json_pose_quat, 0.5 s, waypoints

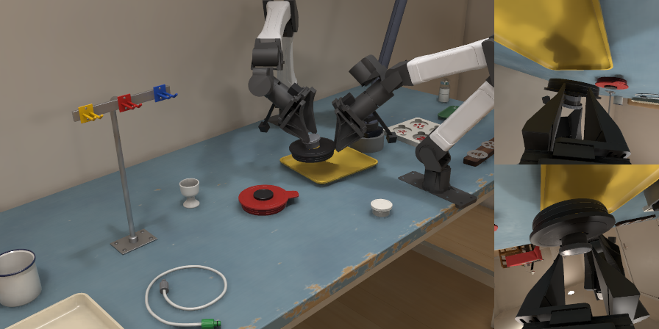R 258 35 920, -43 71 -57, -88 -46 9, 49. L 194 82 887, 60 -46 -65, 60 80 -1, 36. Camera 1161 1078 1489, -50 -75 -43, -82 58 -5
{"right": {"position": [0.258, 0.035, 0.920], "rotation": [0.206, -0.745, 0.478, 0.418], "gripper": 0.049}, "left": {"position": [0.194, 0.082, 0.887], "rotation": [0.396, 0.285, 0.862, -0.137], "gripper": 0.036}}

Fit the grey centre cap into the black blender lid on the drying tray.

{"right": {"position": [0.259, 0.034, 0.917], "gripper": 0.039}, "left": {"rotation": [0.395, 0.285, 0.862, -0.139], "gripper": 0.026}}
